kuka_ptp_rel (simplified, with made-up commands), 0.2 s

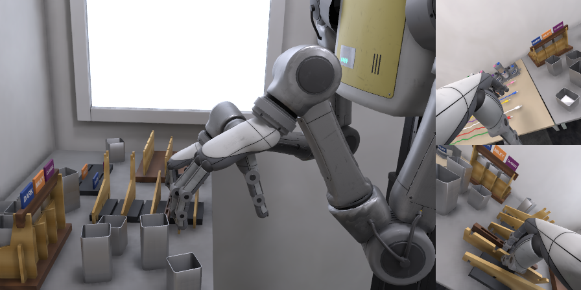R joints -17 13 -18 124 -12 -73 32, 420 -287 62, 0 0 -100, 97 -24 0, 2, tips 17 40 134, 26 58 136, 6 58 134, -11 44 67. L joints 8 -2 -17 144 -12 -115 11, 444 200 261, 0 0 -100, -100 0 0, 104, tips 9 10 133, 25 -112 135, 6 -113 135, -11 -113 131. Torso joints 812. Base. Camera 599 777 560, -23 -92 -31, -97 23 4

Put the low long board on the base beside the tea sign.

R: PTP_REL {A1 0.81, A2 0.52, A3 0.50, A4 3.50, A5 1.04, A6 -4.06, A7 -0.73}
R: GRIP(0.0)
R: SET_index({index_x -0.2, index_y -1.1, index_z -0.6})
R: SET_ring({ring_x 0.0, ring_y 0.5, ring_z -1.8})
